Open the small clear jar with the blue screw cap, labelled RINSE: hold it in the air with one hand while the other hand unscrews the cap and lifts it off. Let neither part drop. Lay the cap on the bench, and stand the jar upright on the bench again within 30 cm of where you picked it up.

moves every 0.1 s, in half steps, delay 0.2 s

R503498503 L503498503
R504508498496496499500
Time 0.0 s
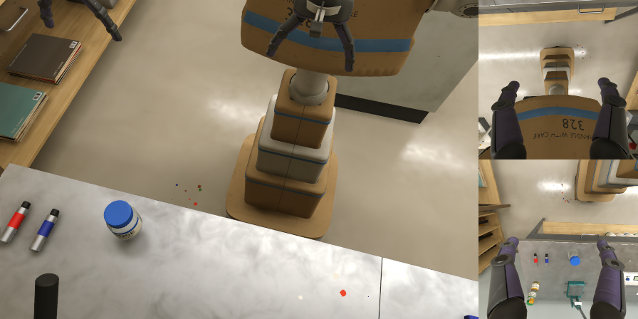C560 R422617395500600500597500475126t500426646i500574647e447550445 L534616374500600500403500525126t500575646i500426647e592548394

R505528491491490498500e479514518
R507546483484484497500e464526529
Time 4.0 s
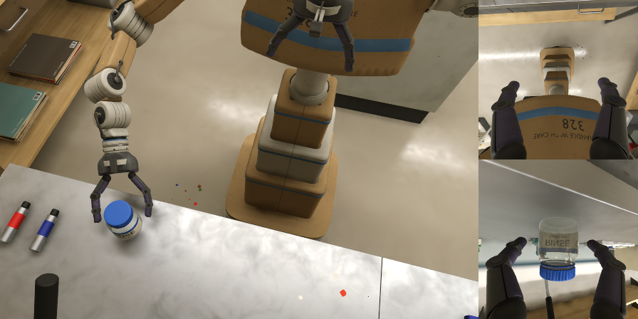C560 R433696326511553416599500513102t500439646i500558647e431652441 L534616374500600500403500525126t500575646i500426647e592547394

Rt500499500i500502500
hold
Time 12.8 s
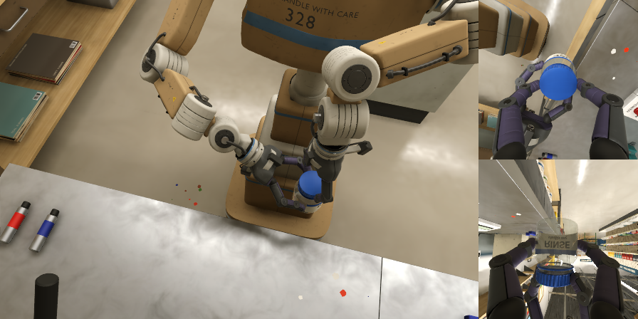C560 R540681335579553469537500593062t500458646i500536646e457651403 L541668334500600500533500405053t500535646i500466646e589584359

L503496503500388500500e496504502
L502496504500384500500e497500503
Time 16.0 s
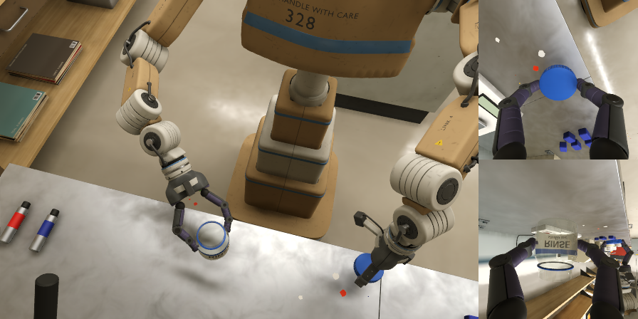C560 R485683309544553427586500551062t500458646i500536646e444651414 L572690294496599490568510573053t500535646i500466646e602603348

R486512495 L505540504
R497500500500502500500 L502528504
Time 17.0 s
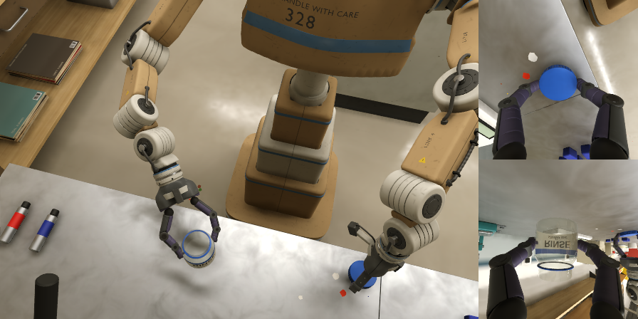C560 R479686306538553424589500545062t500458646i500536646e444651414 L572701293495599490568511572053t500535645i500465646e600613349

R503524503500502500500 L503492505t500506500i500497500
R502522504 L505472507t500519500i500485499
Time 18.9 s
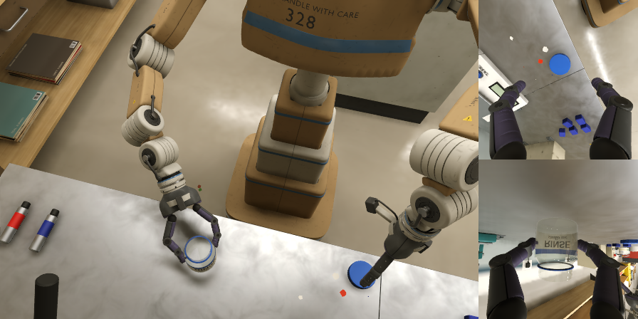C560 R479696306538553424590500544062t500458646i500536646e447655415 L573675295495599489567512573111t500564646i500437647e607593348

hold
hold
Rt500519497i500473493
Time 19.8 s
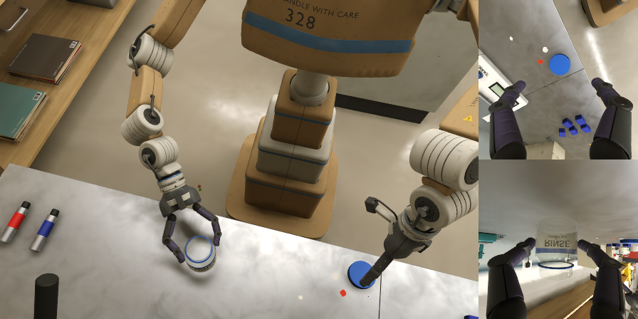C560 R479695307538553424590500544069t500454646i500540646e446655415 L573675295495599489567512573111t500564646i500437647e607593348

R480434547t500483501
R480432547t500493500
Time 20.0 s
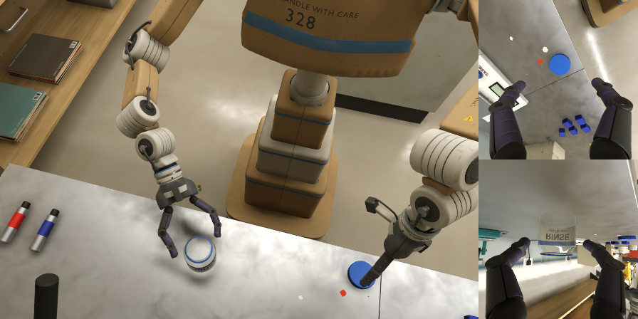C560 R477690310537553424590500544100t500439646i500556647e443654418 L573675295495599489567512573111t500564646i500437647e608593348

R483436541t500496499
R487444533t500498499
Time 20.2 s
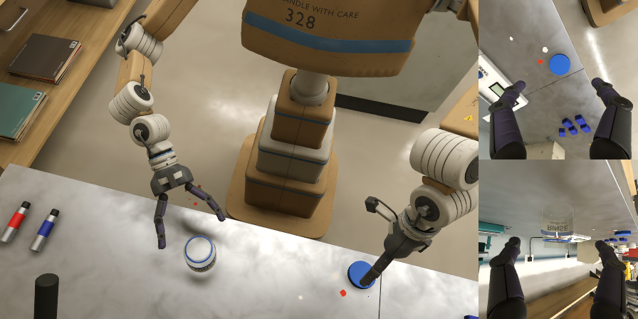C560 R474683315537553424590500544126t500428647i500573647e439652422 L573675296495599489567512573111t500564646i500437647e608593348

R489452528
R494468516
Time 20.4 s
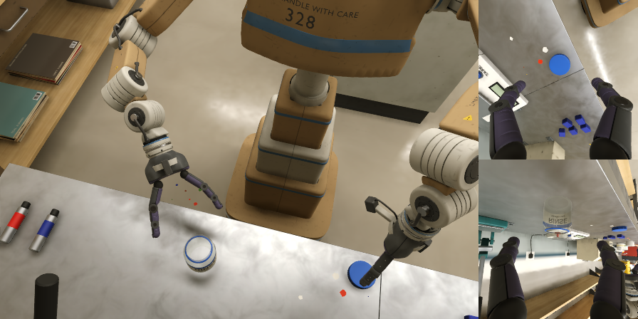C560 R473677319537553424590500544126t500426646i500574646e435650425 L573675296495599489567512573111t500564646i500437647e607593348

hold
hold
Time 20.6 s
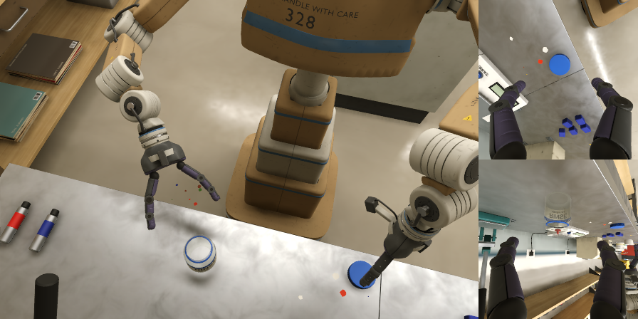C560 R471673322537553424590500544126t500426646i500574646e433648427 L573675296495599489567512573111t500564646i500437647e607593348

R503498503
hold
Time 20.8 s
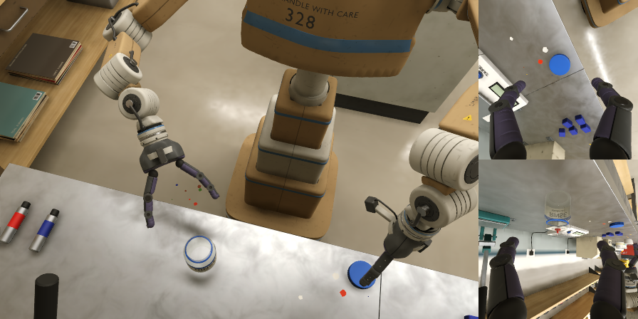C560 R471673322537553424590500544126t500426646i500574646e432647427 L573675296495599489567512573111t500564646i500437647e607593348

hold
hold
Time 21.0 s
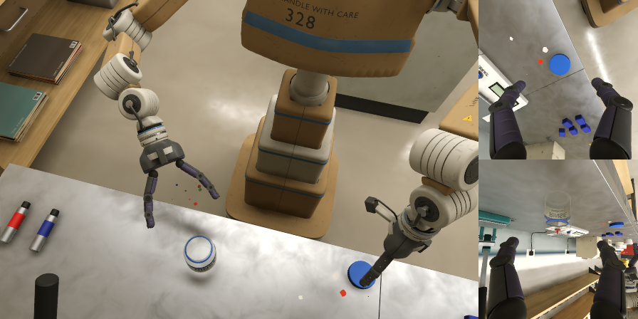C560 R471673322537553424590500544126t500426646i500574646e432647427 L573675295495599489567512573111t500564646i500437647e607593348

hold
hold
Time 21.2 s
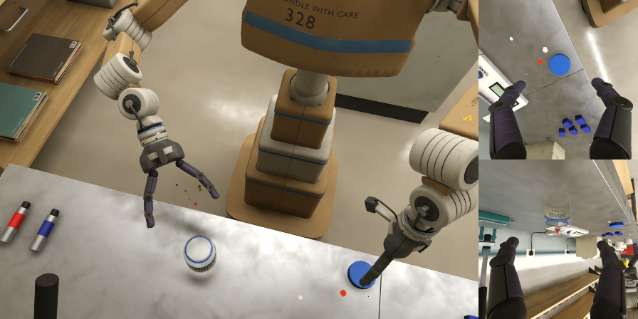C560 R471673322538553424590500544126t500426646i500574646e432647428 L573675296495599489567512573111t500564646i500437647e607593348

hold
hold
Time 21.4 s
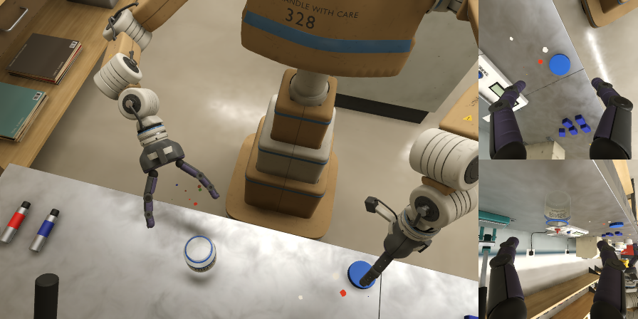C560 R471673322538553424590500544126t500426646i500574646e432647428 L573675296495599489567512573111t500564646i500437647e607593348

hold
hold
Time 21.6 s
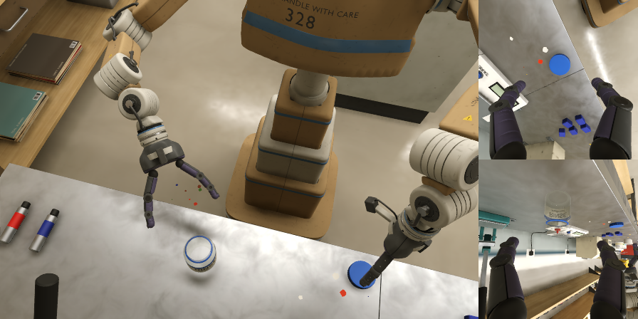C560 R471673322538553424590500544126t500426646i500574646e432647428 L573675295495599489567512573111t500564646i500437647e607593348

done
